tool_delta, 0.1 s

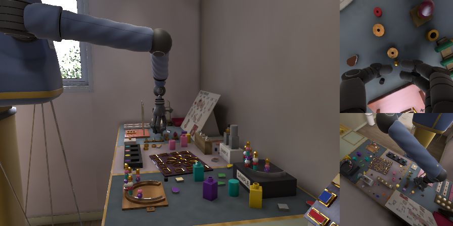R -63 370 1606, 1 100 0, -43 0 -90, 16, tips 0 -20 158, 15 19 160, -15 19 160. Camera 393, 0 15 99, 100 1 0

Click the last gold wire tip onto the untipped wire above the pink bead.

R500500511500500500499t500500500i500500500m500500500
